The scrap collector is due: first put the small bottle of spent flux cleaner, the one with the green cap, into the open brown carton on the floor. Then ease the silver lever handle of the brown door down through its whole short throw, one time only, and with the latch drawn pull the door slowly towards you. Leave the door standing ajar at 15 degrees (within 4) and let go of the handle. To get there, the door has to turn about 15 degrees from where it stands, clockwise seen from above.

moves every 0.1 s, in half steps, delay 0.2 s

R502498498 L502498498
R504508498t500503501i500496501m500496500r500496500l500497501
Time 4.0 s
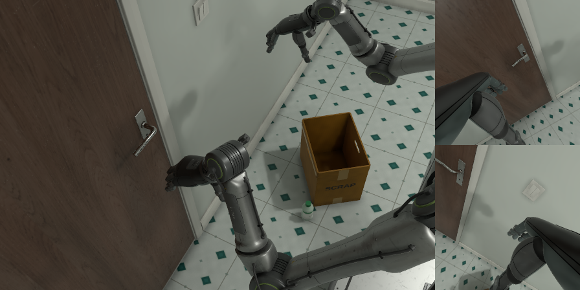C552 R539762539500600500414500551114t518487647i525624648m505625649r485625645l467623622e619770524 L467754408500600500586500449114t518513647i525376648m505376649r485375645l467377622e513766346

R506524498500500498500t500507501i500493501m500493500r500493500l500495503
R510550498t500510501i500490500m500490500r500490500l500493504
R514578496502498496500t500511500i500490500m500489500r500490500l500494503
R516604494502498494500t500510500i500490500m500489500r500489500l501494503
R520622489502498492500t500510500i500490500m500489500r500489500l500495502
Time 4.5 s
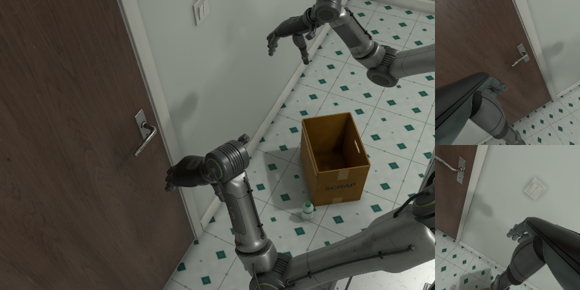C552 R540768539501600500414501550098t518498648i525613649m505614649r485615645l467615627e622774520 L467755408500600500586500449114t518513647i525376648m505376649r485375645l467377622e513766346

R522634489502498492500t500511500i500490500m500489500r500489500l500494502
R522638487502498492500t500511500i500490500m500489500r500490500l500492502
R524640487504498492500t500510500i500490500m500489500r500490500l500490501
R524640487504498492500t500508500i500496500m500495500r500495500
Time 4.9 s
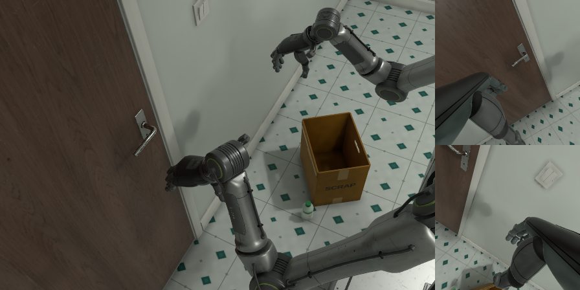C552 R543789537506600501413505549071t518511648i525600649m505600649r485601645l467606630e629784509 L467754408500600500586500449114t518513647i525376648m505376649r485375645l467377622e513766346

R524640487504498492500t500502500i500495500m500496500r500495500l500495500
R524640485504498494500t500502500l500495500
R526640485504498494500t500502500l500496500
R528640483504498492500t501512498i500493499m500496499
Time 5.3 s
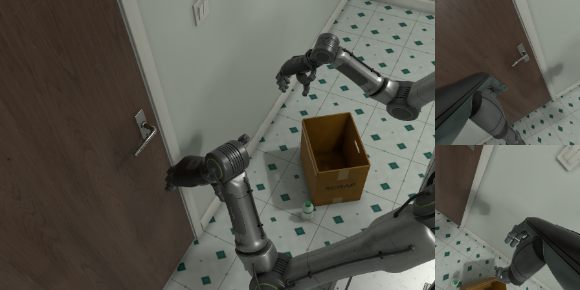C552 R546810536511599502413508548059t518517648i525594649m505594649r485594645l467598630e636792496 L467754408500600500586500449114t518513647i525376648m505376649r485375645l467377622e513766346

R527638481504498492500t500501500i500500499m500499500
R527638481506498492500i500502500
R527638481506498494500
R527638481506498494500m500501500
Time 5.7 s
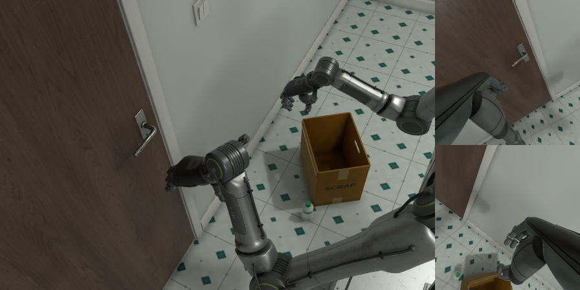C552 R551833533516599504413512548050t518523648i525590649m505591649r485593645l467595630e641797485 L467754408500600500586500449114t518513647i525376648m505376649r485375645l467377622e513766346

R529636479506498494500
R531638479506496492500
R529632479506496494500
R529622481506496494500
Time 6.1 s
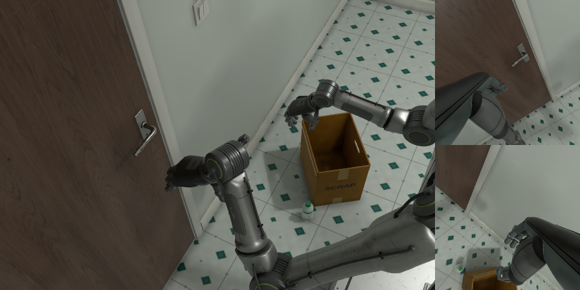C552 R555856530520598507413515547055t518519648i525592649m505592649r485593645l467595630e644799477 L467754408500600500586500449114t518513647i525376648m505376649r485375645l467377622e513766346

R524602483504498496500
R520578485504498496500
R512548492
R508524496
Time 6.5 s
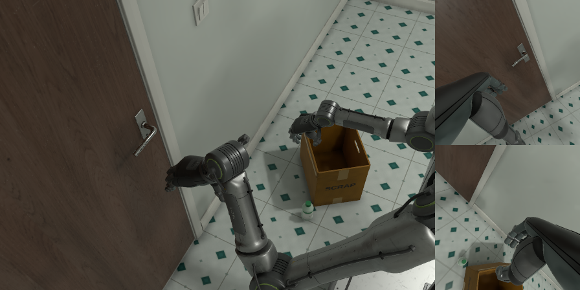C552 R560877527525596510413518545055t518519648i525592649m505592649r485593645l467595630e644800474 L467754408500600500586500449114t518513647i525376648m505376649r485375645l467377622e513766346

hold
hold
hold
hold
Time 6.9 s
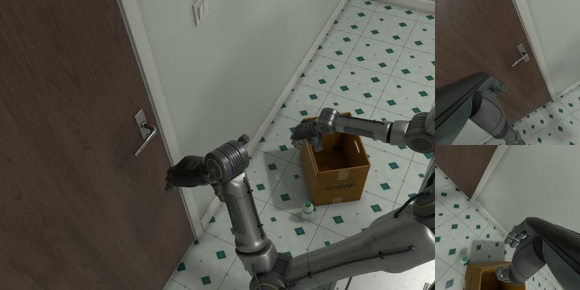C552 R561881527525596511413518545055t518519648i525592649m505592649r485593645l467595630e644800474 L467755408500600500586500449114t518513647i525376648m505376649r485375645l467377622e513766346

hold
hold
R502496500
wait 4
R502502500 L504502500
R502508500e496510502 L504508500e500510504
R502516500e496518502 L504516500e500520504
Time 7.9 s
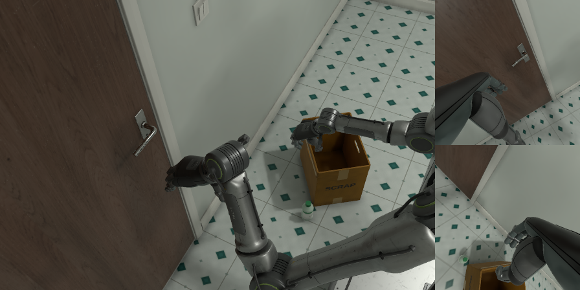C552 R561880527525596511413518545055t518519648i525592649m505592649r485593645l467595630e644800474 L467755408500600500586500449114t518513647i525376648m505376649r485375645l467377622e513766346

R502526500e496528502 L502524500e498528504
R502534500e496536502 L502532500e498534504
R500542500e496544502 L502540500e500544502
R500550500e496550502 L502550500e500552502
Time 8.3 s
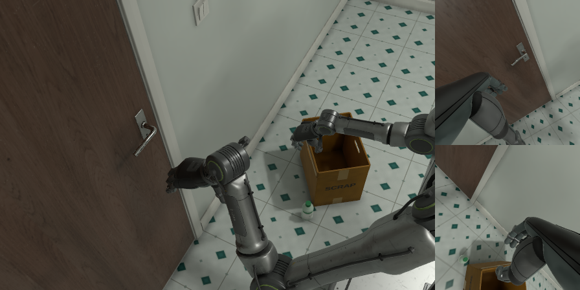C552 R561884527525596511413518545055t518519648i525592649m505592649r485593645l467595630e644803474 L467759408500600500586500449114t518513647i525376648m505376649r485375645l467377622e513770346

R500556500e494554504 L502556500e502558502
R502564500e494554504 L502564500e506564502
R502564500e494554504 L502564500e508564502
R502560500e496554504 L504560500e504560502
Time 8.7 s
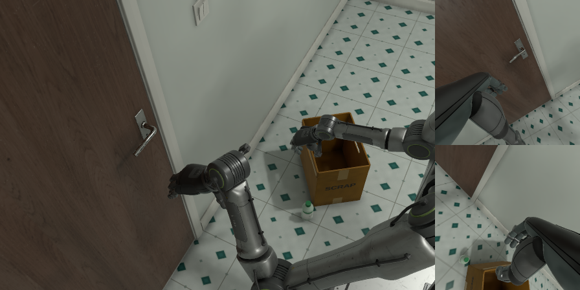C552 R561892527525596511413518545055t518519648i525592649m505592649r485593645l467595630e644812474 L467766408500600500586500449114t518513647i525376648m505376649r485375645l467377622e513779346

R502556500e496554502 L504556500e502558502
R502554500e496554502 L504554500e500556502
R502554500e496554502 L502554500e500556502
R502554498e496554502 L502554500e500556502
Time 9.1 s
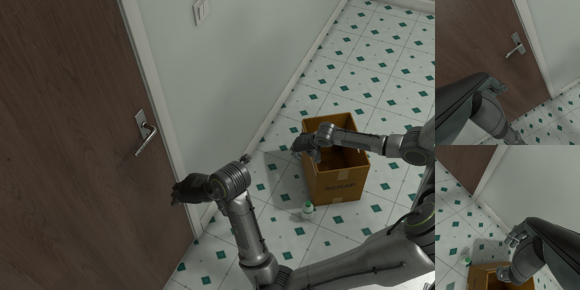C552 R561902527525596511413518545055t518519648i525592649m505592649r485593645l467595630e643821474 L467777408500600500586500449114t518513647i525376648m505376649r485375645l467377622e514789346

R502552500e496554502 L502550500e498554502
R500554500e496554502 L502552500e500554502
R500552500e496554502 L502550500e498554502
R500554500e496554502 L502554500e500556502
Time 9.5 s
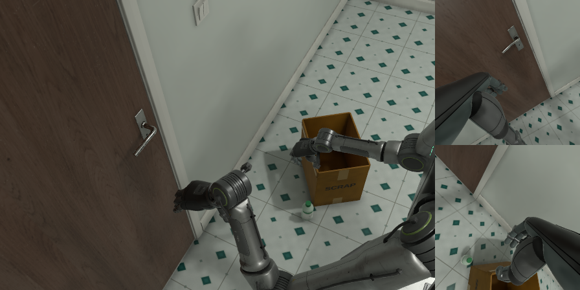C552 R561912527525596511413518545055t518519648i525592649m505592649r485593645l467595630e643830474 L467786408500600500586500449114t518513647i525376648m505376649r485375645l467377622e514798346

R502552500e498554502 L502552500e500556502
R502552500e498554502 L502552498e500554502
R502554500e496554502 L502554500e502556502
R502554500e496554502 L502552500e500556502
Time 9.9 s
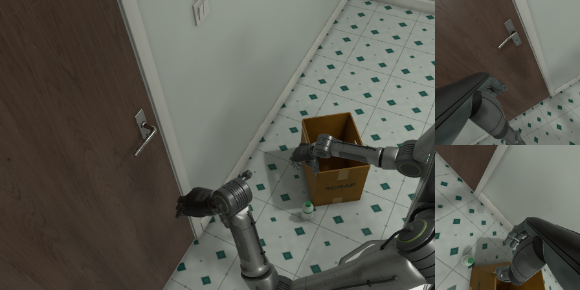C552 R561921527525596511413518545055t518519648i525592649m505592649r485593645l467595630e643839474 L467795408500600500586500449114t518513647i525376648m505376649r485375645l467377622e514807346

R502554500e496554502 L502552500e500556502
R500552500e498554502 L502550500e500554502
R500554500e496554502 L502554500e502556502
R500554500e496554502 L504552500e500556502
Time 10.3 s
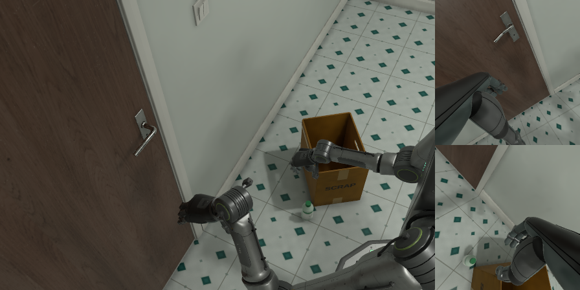C552 R561930527525596511413518545055t518519648i525592649m505592649r485593645l467595630e643848474 L467804408500600500586500449114t518513647i525376648m505376649r485375645l467377622e514816346

R502552500e498554502 L504552500e500556502
R502550498e498554502 L502550500e498554502
R502552498e498554502 L502552500e500556502
R502552500e498554502 L502552498e500554502
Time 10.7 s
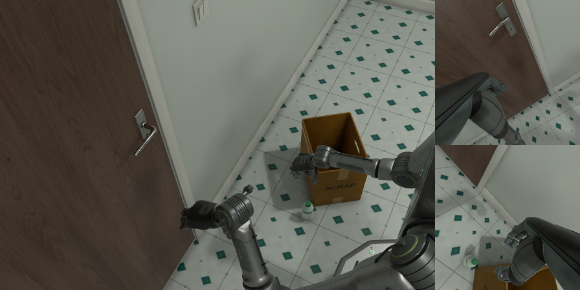C552 R561940527525596511413518545055t518519648i525592649m505592649r485593645l467595630e643857474 L467814408500600500586500449114t518513647i525376648m505376649r485375645l467377622e514825346

R500554500e496554502 L502554498e502556502
R500556500e496554502 L502554500e502556502
R500552500e496554502 L502552500e500556502
R500552500e498554502 L502552500e500554502
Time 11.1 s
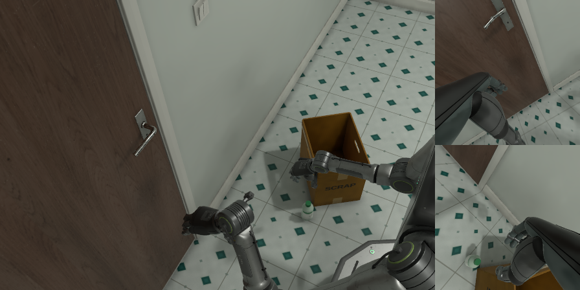C552 R561948527525596511413518545055t518519648i525592649m505592649r485593645l467595630e643866474 L467822408500600500586500449114t518513647i525376648m505376649r485375645l467377622e514834346

R502550500e498554502 L502550500e500554502
R502554500e498554502 L502552500e502556502
R502554500e498554502 L502552500e500554502
R500554500e498554502 L502552500e500556502
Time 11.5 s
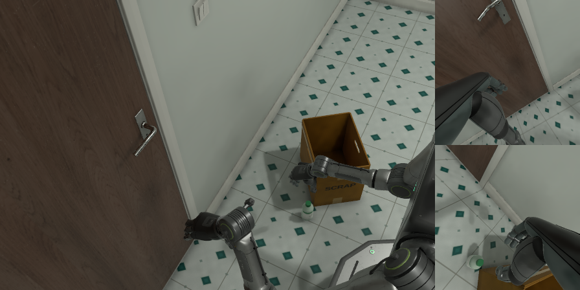C552 R561957527525596511413518545055t518519648i525592649m505592649r485593645l467595630e643875474 L467831408500600500586500449114t518513647i525376648m505376649r485375645l467377622e514843346

R500554500e498554502 L502554500e500556502
R500554500e498554502 L502554500e500556502
R502554500e498554502 L502554500e502556502
R500552500e498554502 L502552500e500554502
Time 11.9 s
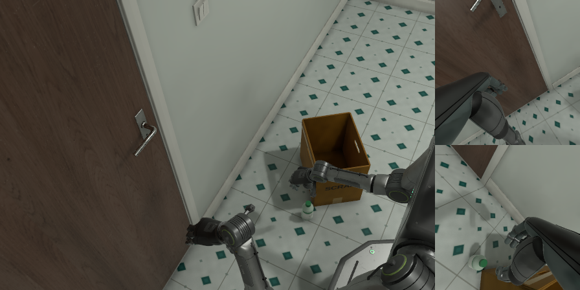C552 R561966527525596511413518545055t518519648i525592649m505592649r485593645l467595630e643884474 L467840408500600500586500449114t518513647i525376648m505376649r485375645l467377622e514852346

R500550500e498554500 L502548500e498554502
R500544500e500556500 L502544500e494550502
R502538500e502552500 L502538500e492544502
R502530500e502542500 L502530500e494536502
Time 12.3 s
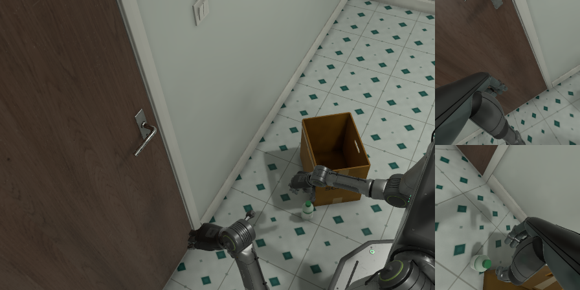C552 R561976527525596511413518545055t518519648i525592649m505592649r485593645l467595630e643893474 L467850408500600500586500449114t518513647i525376648m505376649r485375645l467377622e514861346

R502522500e500528500 L502520498e498526502
R500514500e498514502 L502512498
R500506500
L502502500
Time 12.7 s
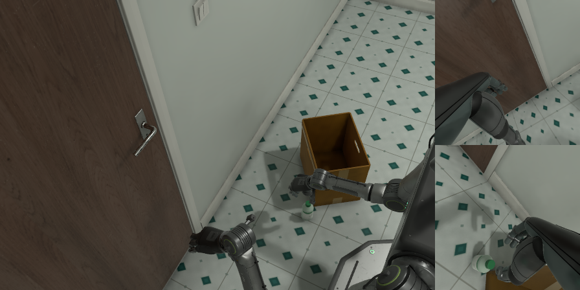C552 R561980527525596511413518545055t518519648i525592649m505592649r485593645l467595630e644899474 L467854408500600500586500449114t518513647i525376648m505376649r485375645l467377622e513865346

hold
hold
R504514502t500504500i500496500m500497500r500496500l500496500
R508530504i500498500m500499500
R516554506t501517497i500492499m500496499
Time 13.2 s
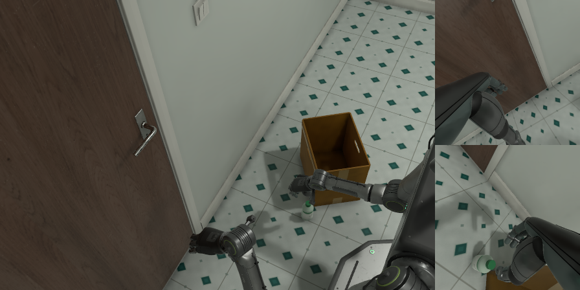C552 R561980527525596511413518545055t518519648i525592649m505592649r485593645l467595630e644899474 L467854408500600500586500449114t518513647i525376648m505376649r485375645l467377622e513866346

R522572507t500502500i500498500m500498500
R526582509t500507499i500495500m500497500r500499500
R526584509t499493501i500501500
R520570507500500502500i500501500
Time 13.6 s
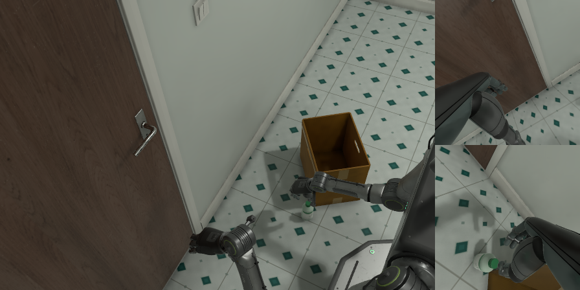C552 R564991528525596511413518545041t518528648i525587649m505588649r485589645l467591630e642899476 L467854408500600500586500449114t518513647i525376648m505376649r485375645l467377622e513866346

R516556506
R512542504
R512532504
R506520502
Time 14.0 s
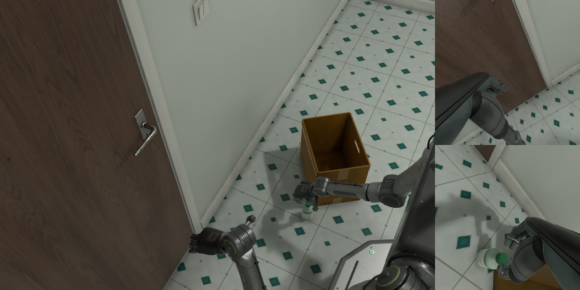C552 R567999529525596510413518545045t517524648i525587649m505587649r485588645l467591630e639898480 L467854408500600500586500449114t518513647i525376648m505376649r485375645l467377622e513866346

hold
R502502500
hold
hold
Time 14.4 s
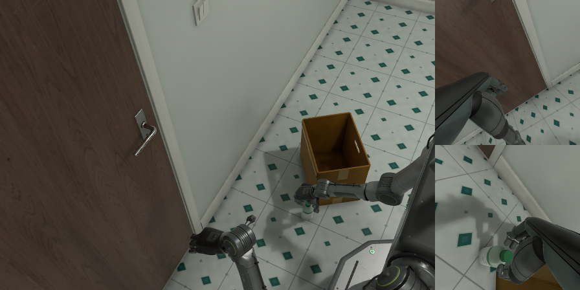C552 R568999529525596511413517545046t517524648i525587649m505587649r485588645l467591630e638897481 L467854408500600500586500449114t518513647i525376648m505376649r485375645l467377622e513866346

Rt500503500i500497500m500497500r500496500l500496500
Rt500507500i500494500m500494500r500493500l500493500
Rt500510500i500491500m500491500r500490500l500490500
Rt500511500i500489500m500489500r500489500l500489500
Rt500510500i500489500m500489500r500489500l500489500
Ri500489500m500489500r500493500l500490500
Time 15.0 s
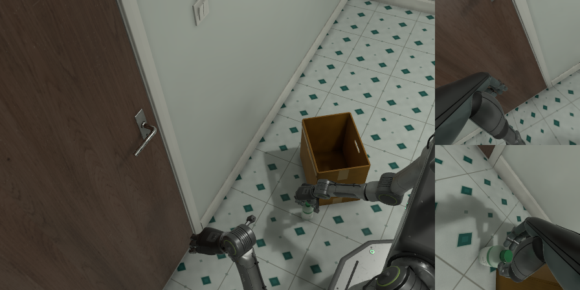C552 R568999529525596511413517545030t517532648i525580649m505580649r485580645l467582630e638897481 L467854408500600500586500449114t518513647i525376648m505376649r485375645l467377622e513866346

Rt501503498i500500499m500501499r500498500l501498500
Rt502512496i500499498m500501498
Rt502520493i499496497m500500497
Ri499493497m500496498l500501500
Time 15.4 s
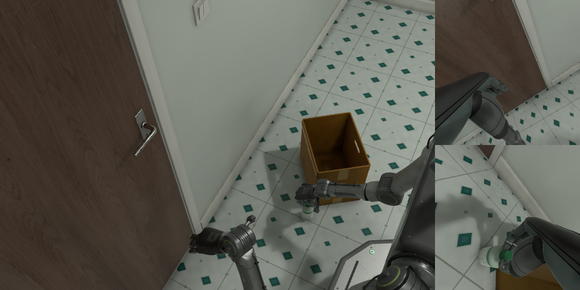C552 R568999529525596511413517545022t518534648i525574649m505575649r485572645l467573630e638897481 L467854408500600500586500449114t518513647i525376648m505376649r485375645l467377622e513866346

R500490500t500510497i500492498m500494498r500499500l500499500
R500476500500502500500t500508498l500498500
R500452502500506500500
R498424502500508500500r500499500
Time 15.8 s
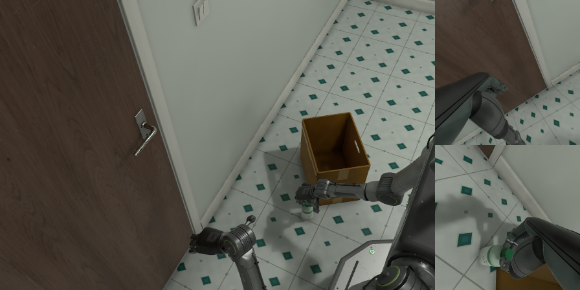C552 R568999529525596511413517545020t518539647i525576649m504577649r485572645l467574630e639897480 L467855408500600500586500449114t518513647i525376648m505376649r485375645l467377622e513866346

R498396500500510500500
R500376500500512500500t500512497m501494498
R500364500500514500500t500514496i499492498
R500358500500514500500t500516495i499491497m501493498
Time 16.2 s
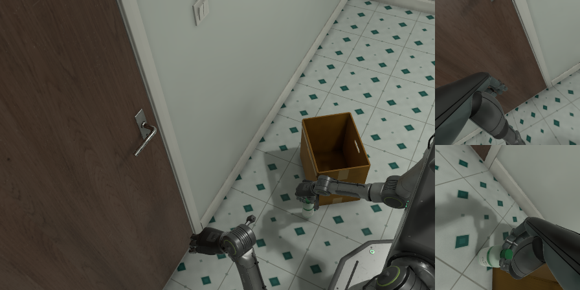C552 R568992529525596509415517549020t518537647i526574649m504576649r485571645l468573630e646900476 L467854408500600500586500449114t518513647i525376648m505376649r485375645l467377622e513866346

R500356500500514500500i499490497
R500356500500514498500t501516495m500492497r500499500l500499500
R500356500500514498500
R498356500500514498500
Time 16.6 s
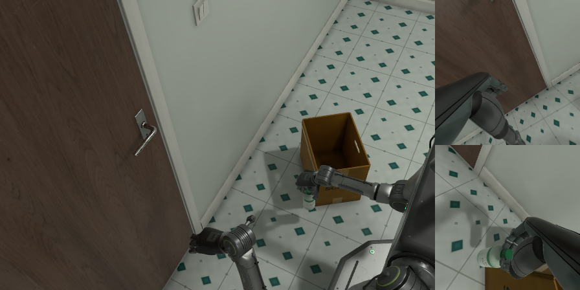C552 R568969529525597508419516556019t518538647i525574649m505576649r485570645l468573630e651901472 L467855408500600500586500449114t518513647i525376648m505376649r485375645l467377622e513866346

R498354500498514498500
R498354500498514498500
R498354500498514498500
R500356500500516498500
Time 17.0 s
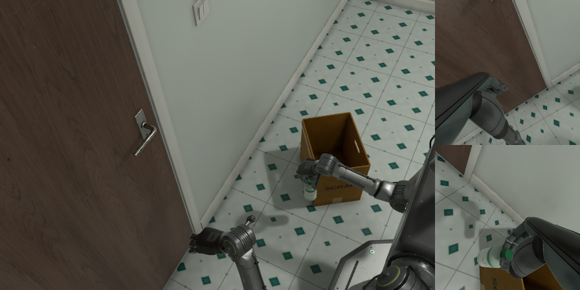C552 R568943529525597505424516563019t518538647i525574649m504576649r485570645l467572630e649900474 L467855408500600500586500449114t518513647i525376648m505376649r485375645l467377622e513866346

R504358506500516498500
R512360516500516498500
R531384537500518498500
R556424564498518498500
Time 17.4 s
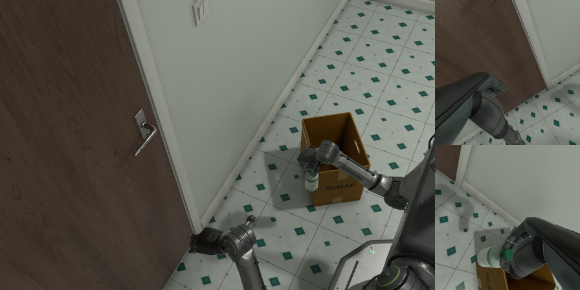C552 R568923530526597504429516569019t518538647i525574649m504576649r485570645l467572630e644899480 L467855408500600500586500449114t518513647i525376648m505376649r485375645l467377622e513866346

R578464588498520498500
R591488604498520498500m501491496
R597498607500518498500
R597500607500518500500
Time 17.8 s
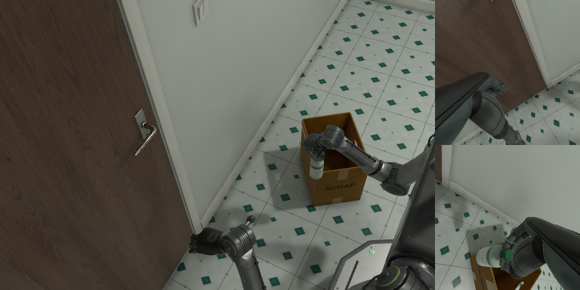C552 R577911540526597500437517576019t518538647i525574649m504576649r485570645l467572630e653894499 L467855408500600500586500449114t518513647i525376648m505376649r485375645l467377622e513866346

R597500605500518500500
R597502605500518500500
R597502605500518500500
R597502603502518500500
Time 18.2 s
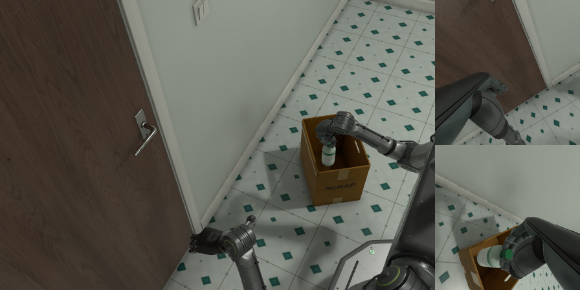C552 R593912557527596497445518582019t518538647i525574649m505576649r485570645l467572630e672885517 L468854408500600500586500449114t518513647i525376648m505376649r485375645l467377622e513866346

R593500599502518500500
R587500594502518500500
R574498580502514500500
R558498562502512502500
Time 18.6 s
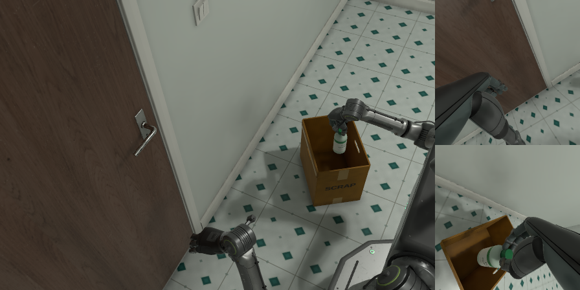C552 R610913576526596494455518587019t518538647i525574649m505576649r485570645l467572630e688872528 L468854408500600500586500449114t518513647i525376648m505376649r485375645l467377622e513866346

R539496541
hold
hold
hold
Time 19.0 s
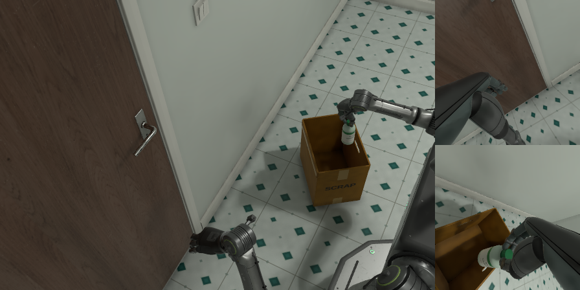C552 R618913584525596493459517590019t518538647i525574649m505576649r485570645l467572630e695865533 L468854408500600500586500449114t518513647i525376648m505376649r485375645l467377622e513866346

hold
hold
hold
hold
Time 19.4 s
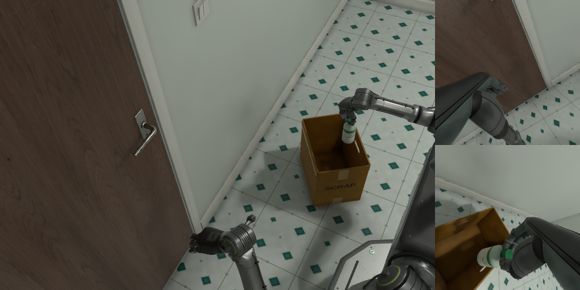C552 R618913584525597493459517590019t518538647i525574649m505576649r485570645l467572630e696865533 L468854408500600500586500449114t518513647i525376648m505376649r485375645l467377622e513866346

R500496496
hold
hold
hold
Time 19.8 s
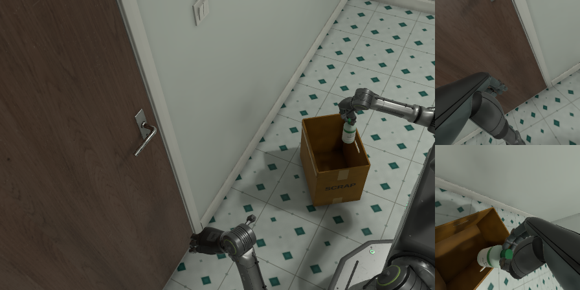C552 R618913584525597493459517590019t518538647i525574649m505576649r485570645l467572630e696865533 L468854408500600500586500449114t518513647i525376648m505376649r485375645l467377622e513866346

hold
hold
hold
Rt500515496m501491497
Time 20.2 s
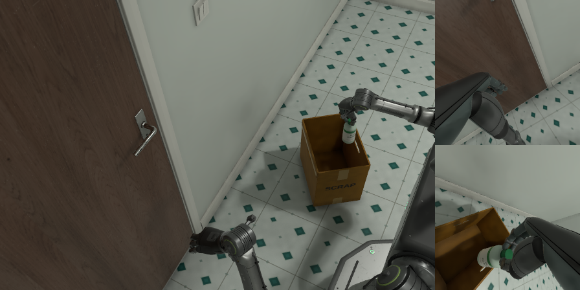C552 R618913584525597493459517590019t518538647i525574649m505576649r485570645l467572630e696865533 L468854408500600500586500449114t518513647i525376648m505376649r485375645l467377622e513866346

hold
R500506500
R500522500
R502548498
